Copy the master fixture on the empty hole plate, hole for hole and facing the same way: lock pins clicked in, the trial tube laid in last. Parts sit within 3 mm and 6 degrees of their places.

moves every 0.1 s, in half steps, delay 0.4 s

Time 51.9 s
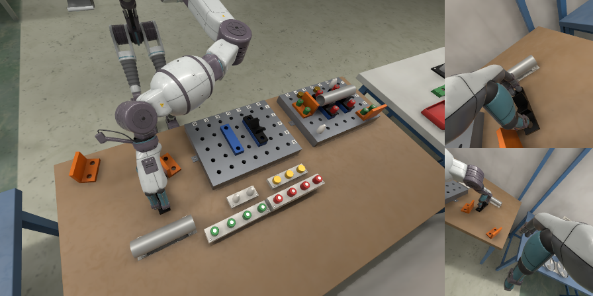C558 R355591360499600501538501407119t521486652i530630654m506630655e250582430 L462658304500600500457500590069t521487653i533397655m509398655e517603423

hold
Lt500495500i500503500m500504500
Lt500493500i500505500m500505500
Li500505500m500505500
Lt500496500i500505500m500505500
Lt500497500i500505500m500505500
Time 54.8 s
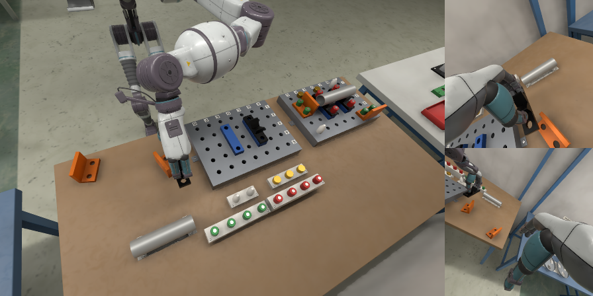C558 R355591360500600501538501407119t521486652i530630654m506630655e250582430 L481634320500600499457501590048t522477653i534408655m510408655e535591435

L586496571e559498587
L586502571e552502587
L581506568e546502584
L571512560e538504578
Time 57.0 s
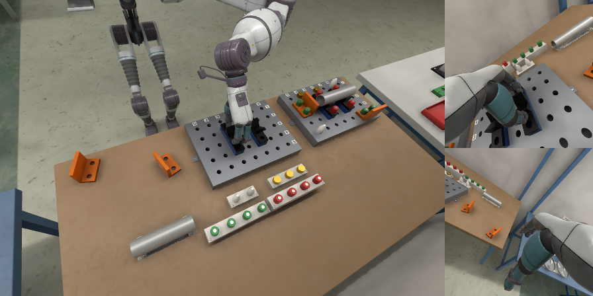C558 R355591360499600501538501407119t521486652i530630654m506630655e250582429 L523644356499600501456499590048t522477653i534409655m510408655e566596481

Lt501492499i499504499m500504499
Lt500501500i500499500m500499500
hold
L500502500t500501500
Li500499500m500499500
Lt500502500i500497500m500497500
Lt500506500i500493500m500493500
Lt500508500i500492500m500492500
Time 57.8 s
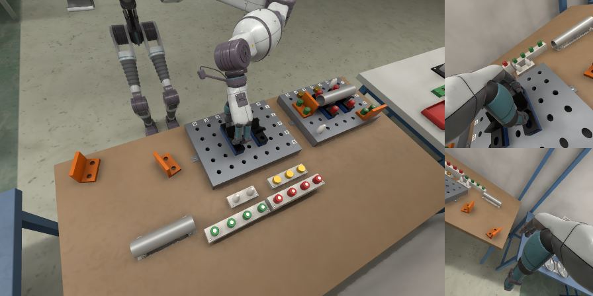C558 R355591360499600501538501407119t521486652i530630654m506630655e250582429 L523644356499600501456499590052t522479653i534407655m510407655e566596481

Lt499505500i500495500m499495500
Lt500501500
Lt500499500
L500498500
L500488500
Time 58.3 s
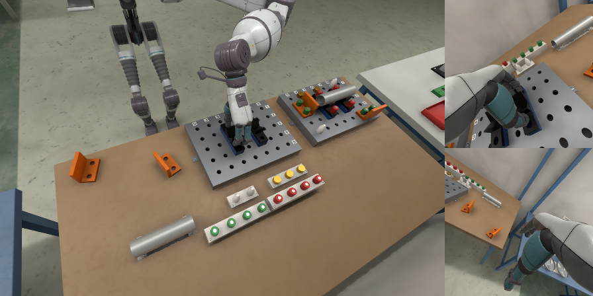C558 R355591360499600501538501407119t521486652i530630654m506630655e250582429 L523644356499600501456499590064t522484653i534400655m510400655e566596481

L498476500
L489462496500506500500
L477454489500514500500
L461464482500524500500e490480476
L448480477500532500500
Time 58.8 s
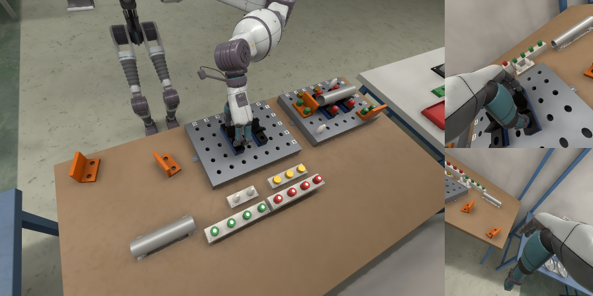C558 R355591360499600501538501407119t521486652i530630654m506630655e250582429 L523643356499600501456499590066t522485653i534399655m509398655e566596481

L440492472500536500500
L439498473500536500500
L439500473500536500500
L440502472498538500500e485502469
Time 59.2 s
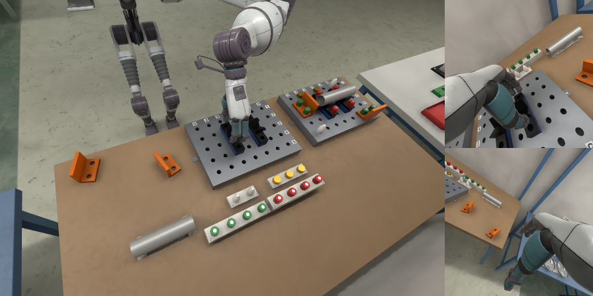C558 R355591360499600500538501407119t521486652i530630654m506630655e250582429 L518635354499600501465499594066t522485653i534399655m509398655e565593479

L441504474498538502500e482502465
L439506475500536502500e482502467
L439508475500536502500
L439508473498536500500
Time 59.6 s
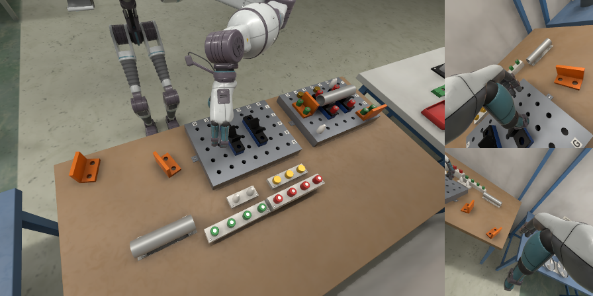C558 R355591360499600501538501407119t521486652i530630654m506630655e250582430 L506634348501600501491499600066t522485653i534399655m509398655e562593471

L440508472498536500500
L439508473498536502500
L439510473500538502500
L439512475500538502500
